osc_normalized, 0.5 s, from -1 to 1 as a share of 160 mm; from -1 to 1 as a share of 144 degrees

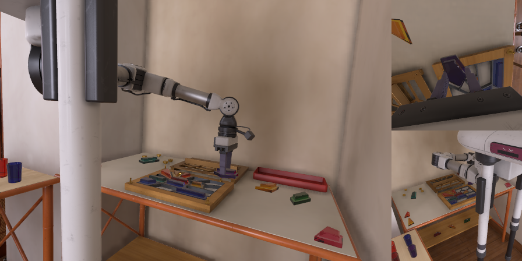R 651 -269 89, 0 0 -100, -98 18 0, 39. Base. Camera -113 -375 297, 96 28 -10, 29 -96 6

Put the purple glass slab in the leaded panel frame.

[0.149, 0.286, -0.125, -0.001, 0.000, 0.004, 0.48, 0.000, 0.000, 0.000]
